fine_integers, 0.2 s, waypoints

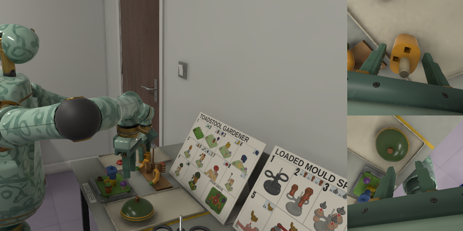R 410 -255 196, 0 1 -100, -57 -82 -1, 37. L 590 191 38, 0 0 -100, 65 76 0, 66. Base. Camera 194 -1164 654, 35 89 -29, 93 -37 1
40982,-25477,19608,-29911,9378,-40,3687,59011,19145,3760,-10932,-29446,76,6636,0,0,0

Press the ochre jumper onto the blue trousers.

40946,-25420,19618,-30028,9395,7,3687,58996,19106,3777,-11020,-29415,114,2636,-19,46,4
